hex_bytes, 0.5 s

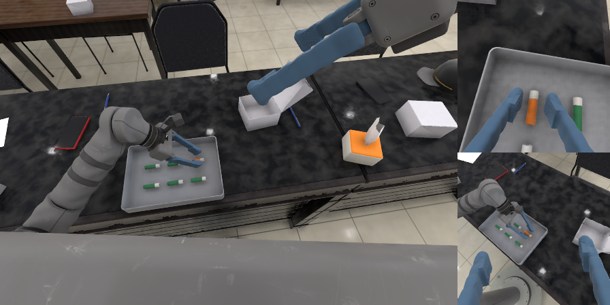R 79 177 252, -52 77 36, 56 -1 83, 124. L -108 578 325, 59 80 9, 15 0 -99, 32. Camera 611, 0 86 51, 100 0 0

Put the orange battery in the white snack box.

8008008008008008000007E880182F7F37FD7FCBDA
